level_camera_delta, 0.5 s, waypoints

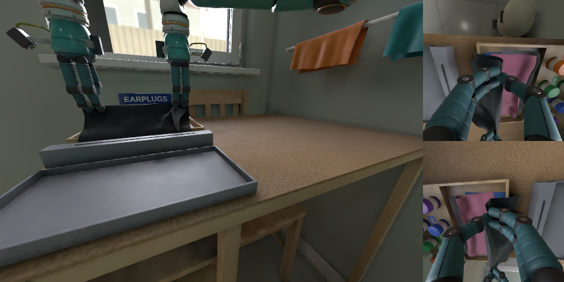R -85 25 389, -4 100 9, 35 10 -93, 0, tips 0 -13 143, 12 -1 145, -12 -1 144. L -262 29 322, -4 100 9, -35 -9 93, 0, tips 0 16 144, 12 4 145, -12 4 144. Base. Head -19 19. Camera 123, 0 32 95, 100 0 0

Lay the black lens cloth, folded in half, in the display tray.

R489524530505501502500t500514493i500490495m500489494 L489524530504500501500t500486494i500509495m500510495 E501500
